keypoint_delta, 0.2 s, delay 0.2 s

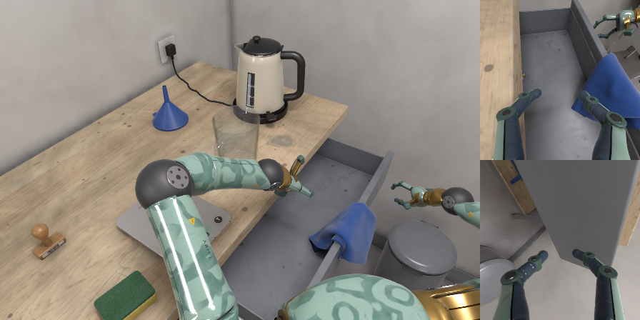R 416 721 670, -44 57 69, -31 -82 48, 26, tips 0 -19 96, 0 18 97. L 138 615 600, 55 70 46, 64 0 -77, 41, tips 0 26 96, 0 -25 97. Camera 783, -2 66 75, 100 3 0

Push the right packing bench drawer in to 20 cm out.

R496500503502503497500496502t500500500i500500500 L475443477518500481477501523t500515500i500485500
